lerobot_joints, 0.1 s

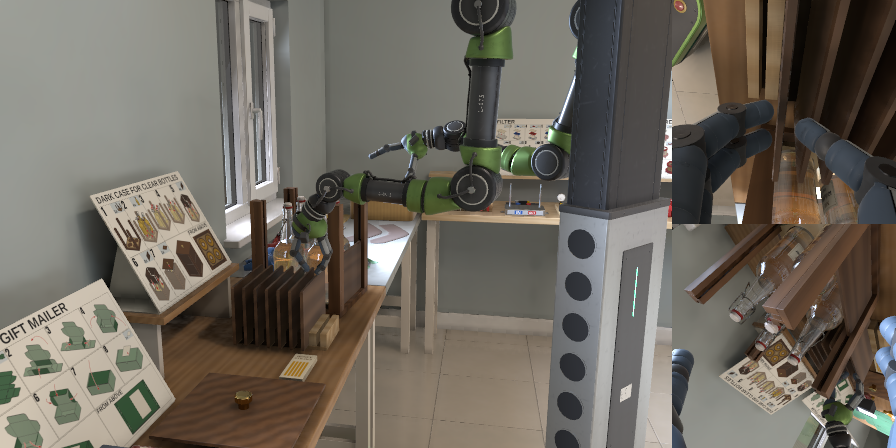R joints -5 9 96 60 -41 151, 651 -20 1154, 34 67 -66, -78 -18 -59, 126, tips 0 -75 145, 12 74 146, -12 74 146. L joints 30 -5 99 1 -52 -167, 463 408 957, 11 -13 -99, 77 64 0, 15, tips 0 17 145, 12 -16 147, -12 -16 147. Torso joints 829. Base. Camera -839 1307 1414, 78 -59 -21, -60 -80 -1
{"right_j1.pos": -4.9, "right_j2.pos": 9.4, "right_j3.pos": 95.6, "right_j4.pos": 59.6, "right_j5.pos": -40.9, "right_j6.pos": 150.7, "right_grip.pos": 100, "right_thumb_x.pos": 0.0, "right_thumb_y.pos": -74.9, "right_thumb_z.pos": 145.2, "right_index_x.pos": 11.5, "right_index_y.pos": 73.9, "right_index_z.pos": 146.5, "right_middle_x.pos": -11.5, "right_middle_y.pos": 73.9, "right_middle_z.pos": 146.5, "left_j1.pos": 29.5, "left_j2.pos": -5.3, "left_j3.pos": 98.9, "left_j4.pos": 1.3, "left_j5.pos": -52.3, "left_j6.pos": -166.7, "left_grip.pos": 12, "left_thumb_x.pos": 0.0, "left_thumb_y.pos": 16.8, "left_thumb_z.pos": 145.4, "left_index_x.pos": 11.5, "left_index_y.pos": -15.8, "left_index_z.pos": 146.6, "left_middle_x.pos": -11.5, "left_middle_y.pos": -15.5, "left_middle_z.pos": 147.0, "t1.pos": 829.5, "forward.pos": 0.0, "left.pos": 0.0, "turn_left.pos": 0.0}

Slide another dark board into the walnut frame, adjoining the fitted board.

{"right_j1.pos": -4.9, "right_j2.pos": 9.4, "right_j3.pos": 95.6, "right_j4.pos": 59.6, "right_j5.pos": -40.9, "right_j6.pos": 150.7, "right_grip.pos": 100, "right_thumb_x.pos": 0.0, "right_thumb_y.pos": -74.9, "right_thumb_z.pos": 145.0, "right_index_x.pos": 11.5, "right_index_y.pos": 74.1, "right_index_z.pos": 146.2, "right_middle_x.pos": -11.5, "right_middle_y.pos": 74.1, "right_middle_z.pos": 146.2, "left_j1.pos": 29.4, "left_j2.pos": -5.4, "left_j3.pos": 98.2, "left_j4.pos": 1.2, "left_j5.pos": -51.5, "left_j6.pos": -166.6, "left_grip.pos": 12, "left_thumb_x.pos": 0.0, "left_thumb_y.pos": 16.4, "left_thumb_z.pos": 145.5, "left_index_x.pos": 11.5, "left_index_y.pos": -15.3, "left_index_z.pos": 146.5, "left_middle_x.pos": -11.5, "left_middle_y.pos": -15.5, "left_middle_z.pos": 147.0, "t1.pos": 829.4, "forward.pos": -0.1, "left.pos": 0.1, "turn_left.pos": 0.0}
